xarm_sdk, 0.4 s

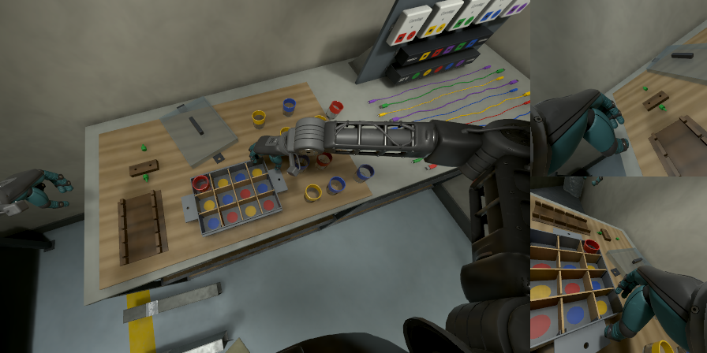R 504 -126 113, 1 0 -100, 72 70 1, 61, tips 15 9 125, 24 85 126, 6 85 125, -10 40 66. L 547 420 201, 0 0 -100, -100 1 0, 27, tips 15 -26 124, 23 -68 125, 6 -68 125, -10 -40 66. Base. Camera 216 -20 697, 38 -14 -91, -33 -94 0
right.set_servo_cartesian([504.4, -126.3, 112.6, 179.6, 0.5, 134.3])
right.set_gripper_position(540)
right.move_thumb(14.7, 8.8, 124.7)
right.move_index(23.9, 84.8, 125.5)
right.move_middle(6.5, 84.8, 125.4)
right.move_ring(-9.9, 40.4, 65.7)
left.set_servo_cartesian([546.5, 419.8, 200.6, 179.9, 0.0, -90.5])
left.set_gripper_position(241)
left.move_thumb(14.7, -25.7, 124.2)
left.move_index(23.4, -67.7, 125.0)
left.move_middle(6.2, -68.1, 125.1)
left.move_ring(-10.1, -40.1, 65.9)
base.move(0.0, 0.0, 0.0)

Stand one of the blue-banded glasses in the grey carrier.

right.set_servo_cartesian([494.6, -224.8, 112.4, 179.8, 0.5, 134.2])
right.set_gripper_position(541)
right.move_thumb(14.7, 8.5, 124.7)
right.move_index(23.8, 85.0, 125.6)
right.move_middle(6.4, 84.1, 125.5)
right.move_ring(-9.9, 40.3, 65.3)
left.set_servo_cartesian([546.4, 419.8, 200.3, 179.9, 0.0, -90.5])
left.set_gripper_position(243)
left.move_thumb(14.8, -25.4, 124.3)
left.move_ring(-10.2, -40.1, 66.0)
